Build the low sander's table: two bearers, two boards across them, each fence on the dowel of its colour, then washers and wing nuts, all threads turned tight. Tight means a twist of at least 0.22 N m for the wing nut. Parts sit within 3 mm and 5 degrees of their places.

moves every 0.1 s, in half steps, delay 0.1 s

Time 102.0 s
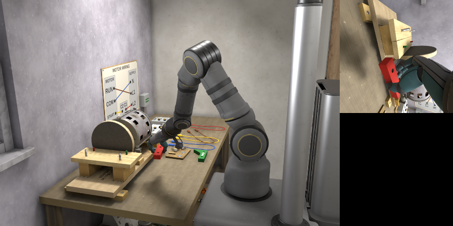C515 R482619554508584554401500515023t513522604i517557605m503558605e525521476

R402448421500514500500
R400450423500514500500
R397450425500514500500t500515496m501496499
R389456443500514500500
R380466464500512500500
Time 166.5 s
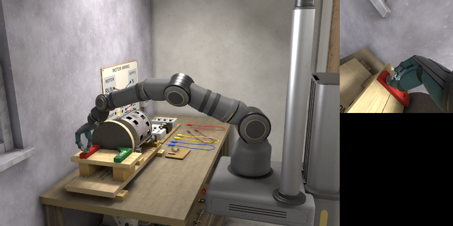C515 R414614551502600504406501534008t513529604i518551604m504549605e507551508

Rt500499500i500501500m500501500
Rt500499500i500502500m500501500
Rt500499500i500502501m500502500
Rt500499500i500503500m500503500
R501500502t500494499i500506500m500507500
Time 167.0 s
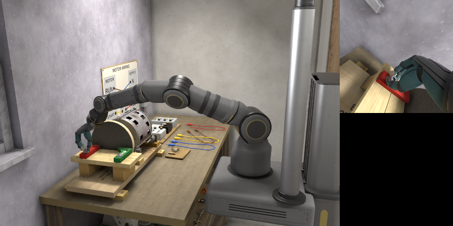C515 R414614551502600505408500540013t512526605i518553605m503551605e506551506

Rt500488499i500510500m500511500
Rt500490500i500508501
Rt500495501i500504501
hold
hold
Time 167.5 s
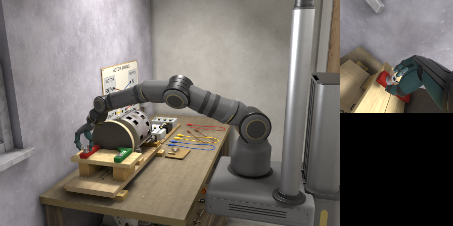C515 R414614551502600505408500540034t512516605i518563605m503562605e506551506

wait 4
R501500502
hold
hold
R501500502
hold
hold
R501482502
R501464502
R501452502
R501454502
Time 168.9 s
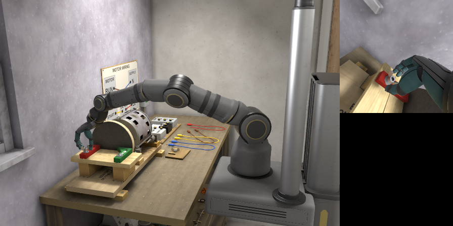C515 R414611551502600505408500540034t512516605i518563605m503562605e507549506

R501468502
hold
hold
R501498502
hold
hold
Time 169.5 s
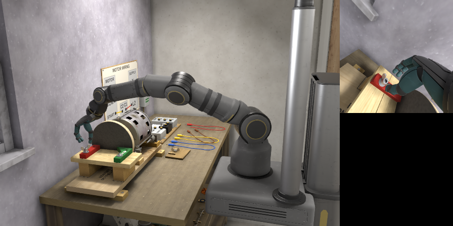C515 R414606551502600505408500540034t512516605i518563605m503562605e508548507

Rt500497500i499504501m500497499
Rt500489501i498513502m500484489
Rt500480500i496520500m501478476
Rt501478498i496521497m502480463
Rt501483497m502489473
Rm501497484
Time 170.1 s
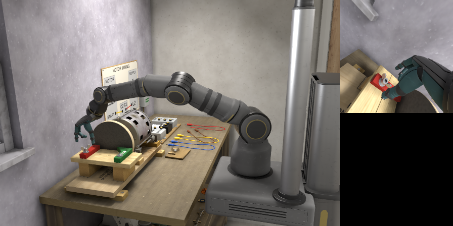C515 R414606551502600505408500540053t513496605i514585605m505538573e508548507

Rt500496499m500500493
Rm500500496
R503496503t500508502i500498501
R515482511498506501500t500514501i500492501
R531464520498514501500t500516501i500489501
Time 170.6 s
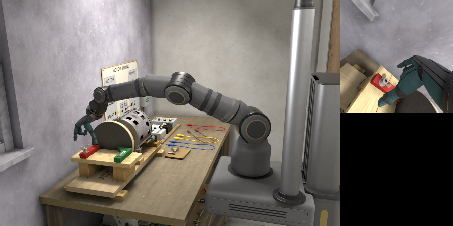C515 R414606551502600505408500540056t513493604i513588604m505537562e508547506

R553440533498526501500t500511500i500488500e526456475
R569422543500534500500t500511500i500488500
R579410551500538500500t500513500i500487500
R584406554498540501500t500513500i500487500
R587408557498540501500t500510500i500488500
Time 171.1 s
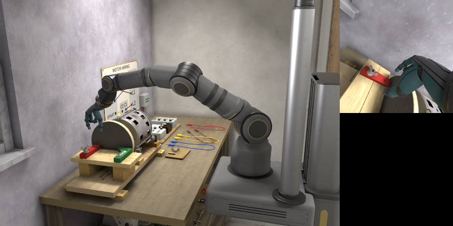C515 R427591559502600504419499559025t513514605i513567605m505536562e516537501

R590414560500540500500t500508500i500488500
R594426564500542500500t500500499i500498500
R599440570500542500500t500507498i500492498m500500499
R601458576498542501500t500504500i500496500m499500500
R605472581498542501500t500502500m500500501
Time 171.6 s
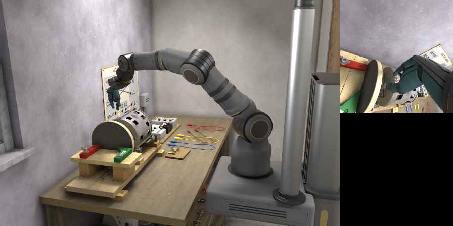C515 R447575572501600502441499581009t513524604i513554605m505536562e524528500

R605482583499540498500t500498501i500502501m500500501e515488505
R606488585499540498500t501507498i501493498m500500499e509494508
R604504585500538500500t500501500i500499500m500501500
R599522583500538500500t500504499i500496499m500500499
R590550578500532500500t500508498i501491497m500500498
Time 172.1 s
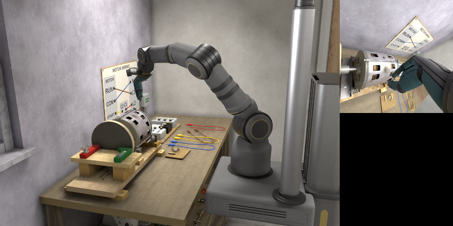C515 R471573590501600501468500595003t513528604i514550605m505537562e526526502

R579574575500526500500t499498501i499502501m500500501
R565594565500522500500m500500501
R557606562500518500500i499507502
R553610557500516500500
R552612556500514500500
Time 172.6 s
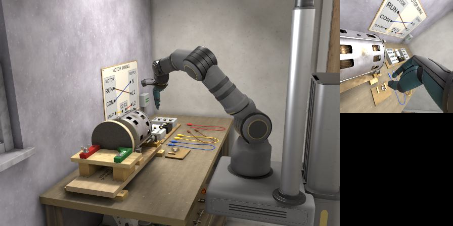C515 R486590605501600500486500599005t512526604i513552606m505537562e522530509

R552612556500514500500
R552612556501514502500
R550612557501514502500
R550612554501514502500
R550610554500516500500
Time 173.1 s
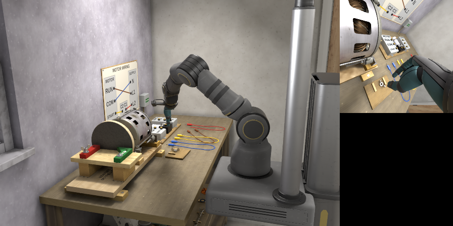C515 R498615617501600500496500600006t512526605i513552606m505537562e518539522

R549606553500514500500
R542590545500512500500
R530566535501508502500
R517538520501506502500
hold
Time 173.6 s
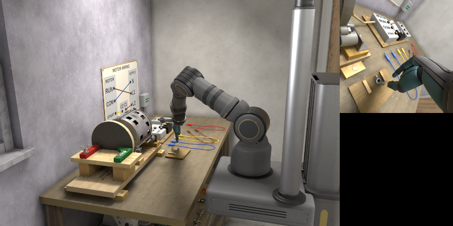C515 R507635627500600500506500600006t512526605i513552606m505537562e517549534

hold
hold
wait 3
R497498500
hold
hold
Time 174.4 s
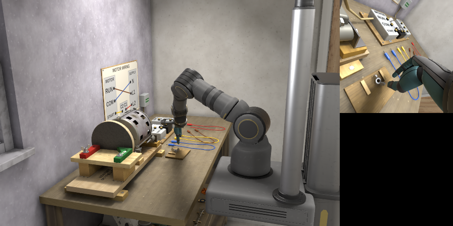C515 R507636627500600500506500600006t512526605i513552606m505537562e516549534

R500498500
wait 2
R502514499
R502530496
R503540495500502500500
R500540494
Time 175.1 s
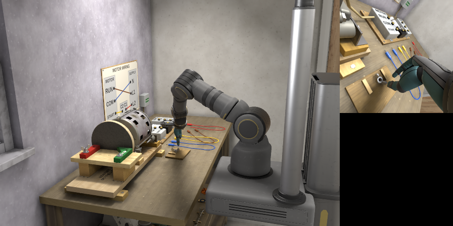C515 R507640627500600500507500600006t512526605i513552606m505537562e516551535

R500536497
R499530498
R500518500
hold
hold
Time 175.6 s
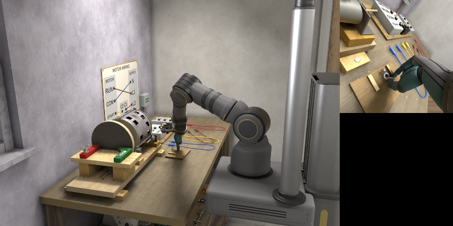C515 R507645627500600500507500600006t512526605i513552606m505537562e515553536

Rt500504500i500497500
Rt500506500i500495500
Rt500506500i500494500
Rt500505500i501494500
Rt500505500i501494500
R500500500
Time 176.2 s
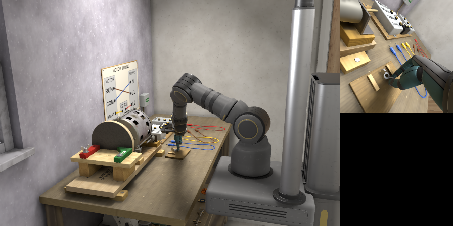C515 R507646627500600500507500600000t512532605i513547606m505537562e515554536

Rt501504498i501494498
Rt501508497i501493497m500500497
hold
Ri500496498
Rm500500497
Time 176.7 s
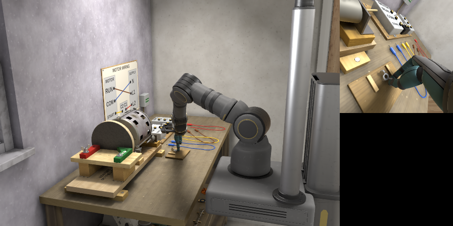C515 R507646626500600500507500600000t512531605i514543605m505537560e515554536

hold
hold
R500480500t502509497i501497498m500500497
R499458498498498501500e500480484
R493432492498492501500e509460476
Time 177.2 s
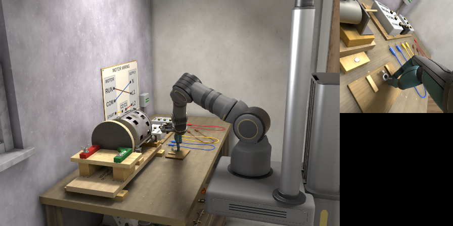C515 R507643626500600500507500600000t513531605i514543605m505537555e515552535

R485416486500484500500e520442474
R477400477499472498500e537422473
R469386471499464498500
R465378467500458500500
R464376465500456500500
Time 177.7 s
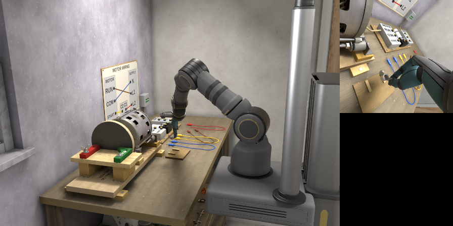C515 R502621622500600500487500599000t513531605i514543605m505537555e523536529

R465376467500456500500
R464376465500456500500
R463378464500456500500
R459382459498454501500
R451398450497454500500
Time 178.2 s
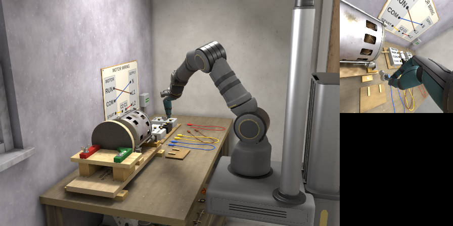C515 R494594614500600500455500589000t513531605i514543605m505537555e536523522

R443418438497454500500
R433442423500454500500
R424462410500454500500
R419478401500454500500
R416486398498456501500
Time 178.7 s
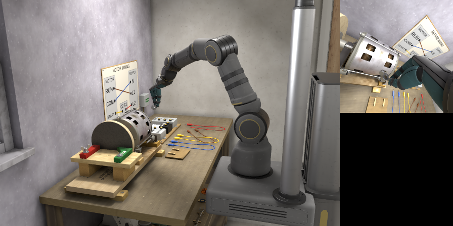C515 R481582599500600500429500571000t513531605i514543605m505537555e542519518

R416490398498456501500
R418492397498456501500
R418492397500456500500
R418496397500456500500
R422508396500456500500
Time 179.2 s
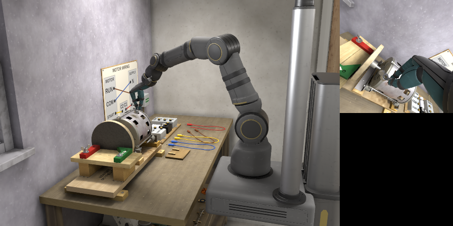C515 R461580574500600500409500540000t513531605i514543605m505537555e542518514

R430528396497456500500
R447556403497458500500t503509497i500497499m500501499e475510493
R463580413498462501500
R478600423500468500500
R489606435500472500500
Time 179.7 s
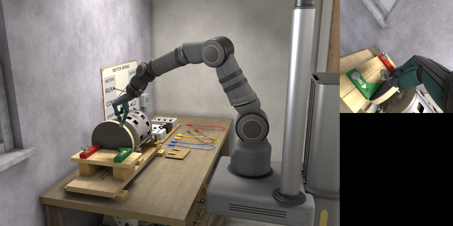C515 R450592554500600500401500511000t514531605i514543605m505538554e537520513

R496592450500478500500
R500570463498484501500
R500540479
hold
hold
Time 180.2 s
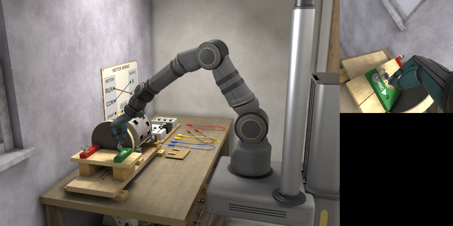C515 R449607546500600500400500500000t514532605i514544606m505538554e534522515

hold
hold
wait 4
R500504497501500502500t501509497
R502510493502500506500
R503516492502500509500
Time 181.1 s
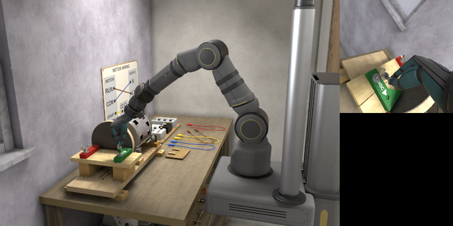C515 R449607546499600500400499500000t514532605i514544606m505538554e535522515

R503516492502500509500
R502512496
R500508497
R500508500
R500510500
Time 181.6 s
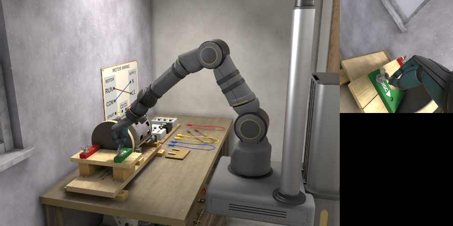C515 R449610544495600501400495500000t513532605i514544606m505538554e535522516

R500510500
R501510502
hold
hold
hold
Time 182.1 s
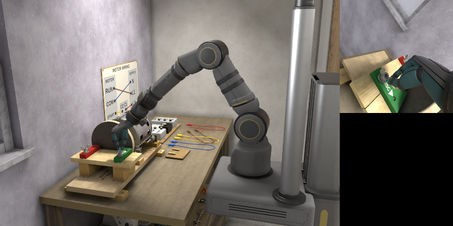C515 R449612544495600501400495500000t513532604i514544606m505538554e535522516

R501500502500510500500
R503500500500522500500
R504500502500532500500
R506502500500536500500
R506502500500536500500
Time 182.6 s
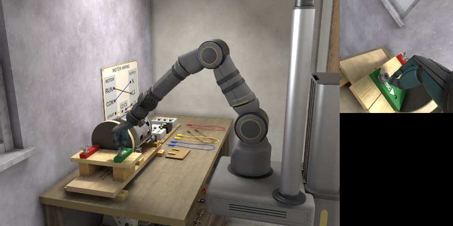C515 R450612544495600502401495513000t513533604i514545606m505538554e535522514

R506500500500536500500
R506500500500536500500
R504500502500532500500t500506498
R504500502502522499500t500502500i500499500
Rt500499500i500501500
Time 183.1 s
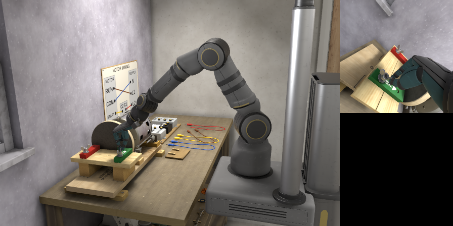C515 R451612544496600503408495539000t513532604i514545606m505538554e534521504

Ri500501500
Rt501498499i500502500
Rt500497499i499503500
Rt500494500i498511501m500500501
Rt500492500i498516499m500499504
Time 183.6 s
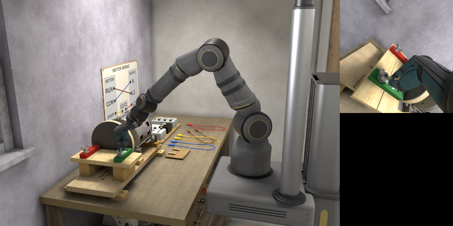C515 R451612544496600504409495540001t513528604i513547606m505538554e533522503

Rt500495501i499515499m500500505
Ri500507499
Ri500498499m500501503
Rm500500502
hold
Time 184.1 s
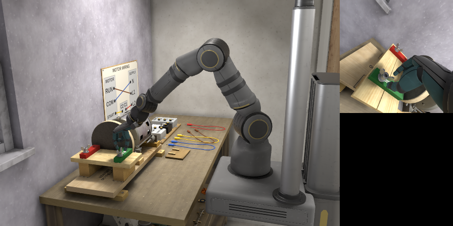C515 R451612544496600504409495540011t513523605i512557606m505538560e534521503

Rm500500501
Rm500500501
Rm500500501
hold
Rm500500501
R498496501
R498482501m500499501
R500466500498498501500
R503458495498492504500
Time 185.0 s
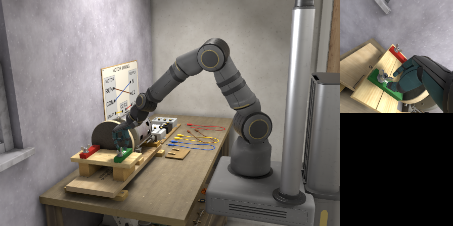C515 R451609544496600503408495540010t513523605i512555605m505537562e535521502

R509462489497482505500
R513478481495472510500
R514494477495468512500
R513504475495466512500
R510506478496470511500
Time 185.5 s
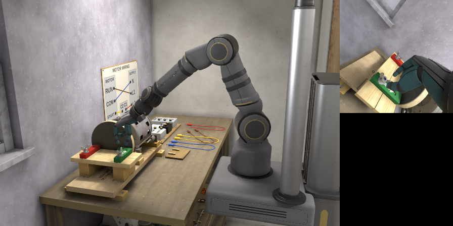C515 R453605540489599499403490523010t513523605i512555605m505536562e543518509

R505504485497478508500
hold
hold
hold
hold
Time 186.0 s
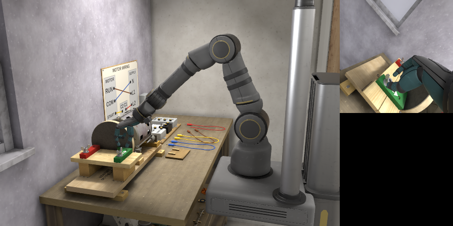C515 R453606537486599496402486513010t513523605i512555605m505536562e544517512

Rt500501500
Rt512506499i500507501m500500505
Rt532520493i499529498m498509527
Rt541535480i506553486m496546542
Rt529546468i507550480m495580525
Rt503547463i508534480m500577499
Rt492532474i506515488
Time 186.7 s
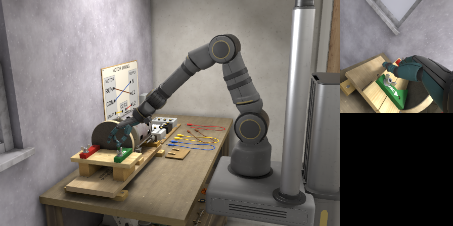C515 R453606537486599496402486513026t559563581i517609592m501595606e544517512

Rt493514489i503504497
Rt496501501i499494506m501501499
Rt497488509i493468520m500466514
Rt490477511i492441521m500427501
Rt481467506i496437512m502423470
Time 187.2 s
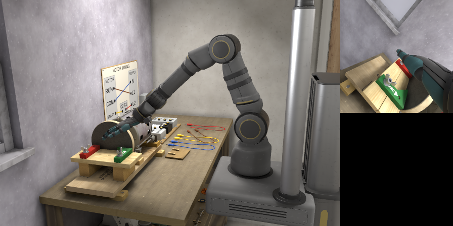C515 R453606537486599496402486513009t548579571i516599599m503602603e544517512

Rt474464496i500453501m503451461
Rt480473493i501478497m502485474
Rt487484495i500493498m500497492
Rt495494499i500498500m500499495
Rt497497499i501496499m500500495
